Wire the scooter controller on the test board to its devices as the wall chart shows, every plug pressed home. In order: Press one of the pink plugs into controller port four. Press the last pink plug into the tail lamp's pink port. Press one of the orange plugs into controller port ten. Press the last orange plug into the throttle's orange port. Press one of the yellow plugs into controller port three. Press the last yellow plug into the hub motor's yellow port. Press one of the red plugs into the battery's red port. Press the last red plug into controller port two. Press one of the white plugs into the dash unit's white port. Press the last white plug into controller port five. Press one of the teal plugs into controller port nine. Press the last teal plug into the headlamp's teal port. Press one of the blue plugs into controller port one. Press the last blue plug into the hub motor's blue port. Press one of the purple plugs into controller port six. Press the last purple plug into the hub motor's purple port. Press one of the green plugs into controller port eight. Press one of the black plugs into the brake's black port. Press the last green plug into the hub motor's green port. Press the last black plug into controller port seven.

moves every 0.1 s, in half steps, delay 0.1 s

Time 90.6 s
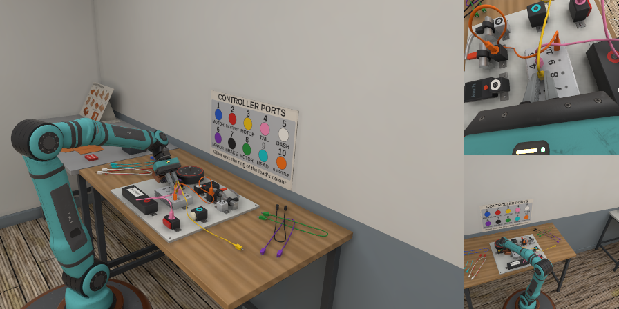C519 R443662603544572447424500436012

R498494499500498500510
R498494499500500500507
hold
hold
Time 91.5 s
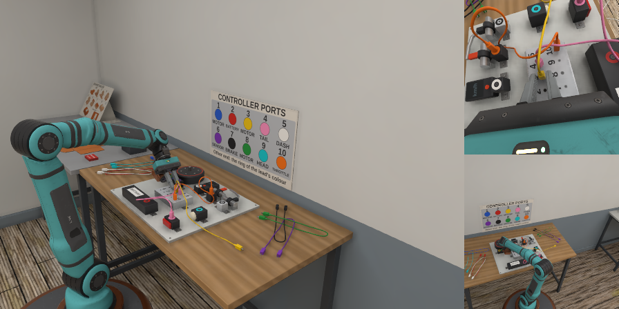C519 R442660604544573447424500436019

R482392516512526507500
R482368516518544512500
R492352504526564515500
R503348488533578515500
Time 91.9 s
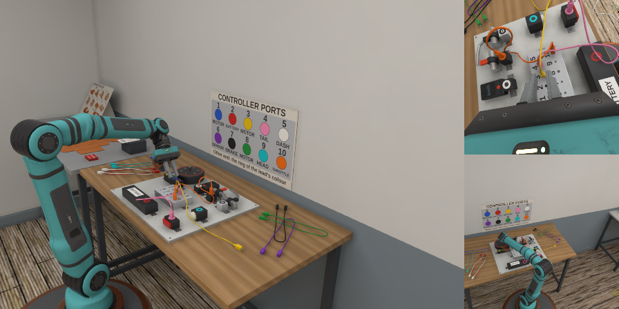C519 R440644606534578447415500447019

R523366463539588513500
R542388440542592509500
R560424420543590505500
R571452407540584501500
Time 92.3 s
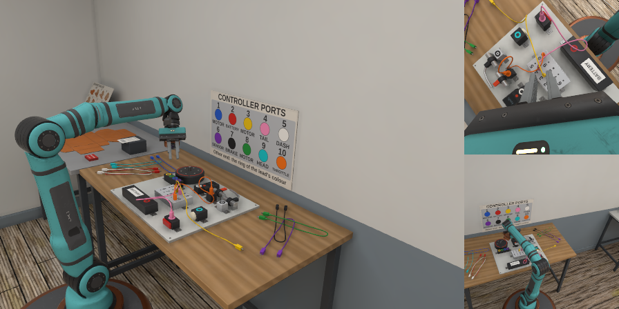C519 R442626603509588453402501482019

R577474400538580496500
R582486395536578492500
R586494391534578486500
R591498384533580483500
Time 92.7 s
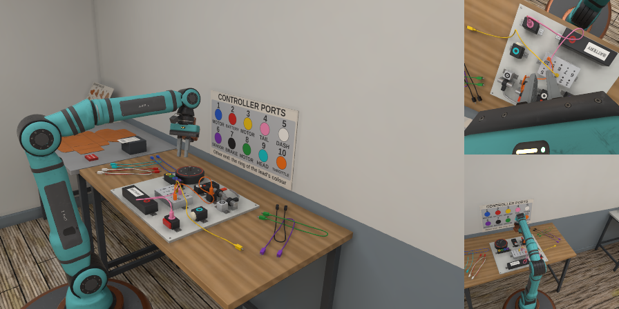C519 R455620587491597475405499531019

R595500380533584479500
R598508376533590472500
R603518373530594466500
R599534375528596461500
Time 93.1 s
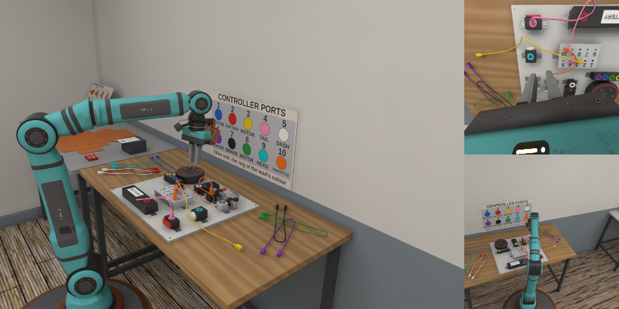C519 R470621570495600496427499569019

R593546382523596458500
R584558393518596454500
R574562406513596450500
R567564417505596448500
